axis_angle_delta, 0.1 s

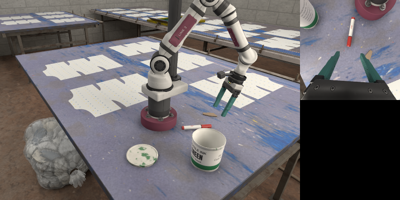R 192 188 93, -16 -26 -95, -90 44 3, 67. Camera 672 -560 583, -70 53 -47, 60 80 1

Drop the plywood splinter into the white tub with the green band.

position: -3.4 2.5 -2.4; rotation: -0.05 0.01 -1.00 9.5
